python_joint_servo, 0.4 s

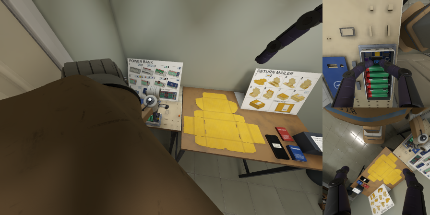R joints 161 -20 -132 58 15 95 156, 277 56 600, 0 0 -100, 0 100 0, 126, tips 0 -74 146, 0 74 147. L joints -9 1 28 110 23 -103 2, 224 446 41, 0 0 -100, -62 -79 0, 13, tips 0 15 146, 0 -15 146. Torso joints 675. Base. Head 60 52. Camera 50 66 684, 30 53 -79, 87 -50 0
right.servo_j([2.817, -0.349, -2.299, 1.005, 0.253, 1.664, 2.718])
right.gripper.move(0.126)
right.move_thumb(0.000, -0.074, 0.146)
right.move_index(0.000, 0.074, 0.147)
left.servo_j([-0.153, 0.019, 0.495, 1.921, 0.398, -1.805, 0.028])
left.gripper.move(0.013)
left.move_thumb(0.000, 0.015, 0.146)
left.move_index(0.000, -0.015, 0.146)
torso.move(0.675)
base.move(0.000, 0.000, 0.000)
head.move(1.047, 0.916)

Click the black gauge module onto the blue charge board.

right.servo_j([2.808, -0.356, -2.300, 0.987, 0.251, 1.673, 2.716])
left.servo_j([-0.143, 0.006, 0.507, 1.877, 0.399, -1.766, 0.010])
left.gripper.move(0.000)
left.move_thumb(0.000, 0.008, 0.144)
left.move_index(0.000, -0.006, 0.143)
